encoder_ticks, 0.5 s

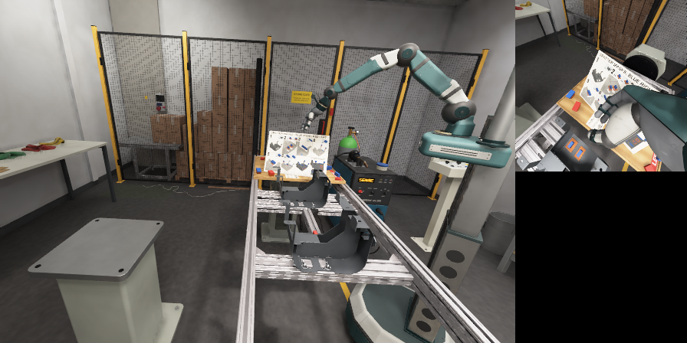R joints -12 41 84 26 63, 710 174 342, 3 55 -83, 74 -57 -36, 24, tips 15 27 124, 21 66 125, 4 66 125. Torso joints 937. Base. Camera 98 1337 517, 60 -73 -34, -76 -65 5
1914,2519,3006,2343,2765,24,15,27,124,21,66,125,4,66,125,937,0,0,2048

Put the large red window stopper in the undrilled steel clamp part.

1914,2516,3011,2341,2765,24,15,28,124,21,67,125,4,66,125,937,125,-18,1860
